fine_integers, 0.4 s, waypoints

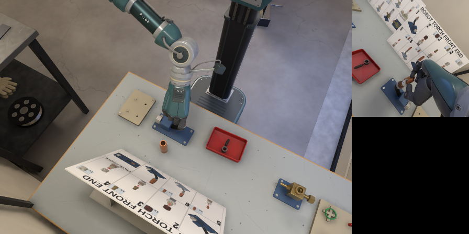R 513 30 154, -1 -1 -100, 94 35 -1, 8, tips 17 30 106, 18 63 108, 6 43 72, -10 41 63, -21 39 57. Camera 800 180 863, -36 -21 -91, -50 86 -1
51347,3028,15408,-17873,-25804,161,846,1713,2989,10632,1843,6324,10808,610,4345,7174,-967,4080,6279,-2143,3910,5725

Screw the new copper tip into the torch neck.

51235,3220,15408,-10217,-29580,60,886,1705,3045,10624,1965,6314,10803,586,4346,7382,-971,4026,6531,-2106,3891,5832
